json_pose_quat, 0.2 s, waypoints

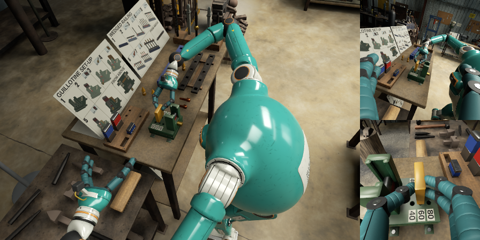R 419 -101 121, 4 86 -51, 100 -4 2, 9, tips 0 -13 145, 12 13 146, -12 13 146. L 374 312 341, 19 -98 -7, -96 -21 20, 126, tips 0 75 145, 12 -74 147, -12 -74 147. Base. Camera 10 552 982, 27 -56 -79, -93 -36 -7
{"right": {"position": [0.419, -0.101, 0.121], "rotation": [0.337, -0.623, -0.606, -0.363], "gripper": 0.009, "thumb": [0.000, -0.013, 0.145], "index": [0.012, 0.013, 0.146], "middle": [-0.012, 0.013, 0.146]}, "left": {"position": [0.374, 0.312, 0.341], "rotation": [0.483, 0.610, -0.405, 0.480], "gripper": 0.126, "thumb": [0.000, 0.075, 0.145], "index": [0.012, -0.074, 0.147], "middle": [-0.012, -0.074, 0.147]}, "base": [0.000, 0.000, 0.000]}

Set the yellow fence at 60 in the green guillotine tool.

{"right": {"position": [0.418, -0.101, 0.113], "rotation": [0.336, -0.621, -0.606, -0.367], "gripper": 0.000, "thumb": [0.000, 0.017, 0.125], "index": [0.012, -0.013, 0.133], "middle": [-0.012, -0.013, 0.133]}, "left": {"position": [0.373, 0.313, 0.341]}}
